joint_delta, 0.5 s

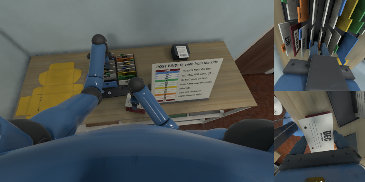R joints -39 1 110 0 -111 139, 354 4 98, 0 0 -100, 99 -17 0, 89. L joints -1 30 71 0 -101 -80, 612 205 114, 0 0 -100, -99 -15 0, 15. Torso joints 743. Base. Head 0 66. Camera 89 0 845, 41 0 -91, 0 -100 0

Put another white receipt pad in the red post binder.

R498489491500517502490 L500494462500548500485 B500500500
